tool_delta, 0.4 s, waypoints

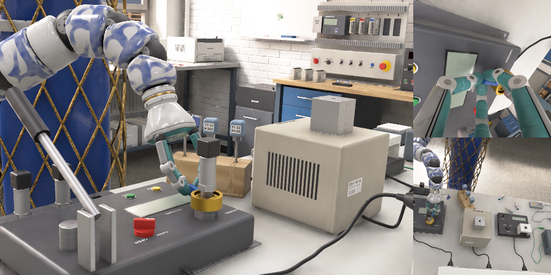R -22 283 836, 34 87 -35, 44 -47 -76, 3, tips 0 -7 144, 11 5 146, -8 4 146. Camera 375, 1 23 97, 100 -3 0

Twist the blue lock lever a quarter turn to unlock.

R484503499501506472497t500507496i486494492m515496491
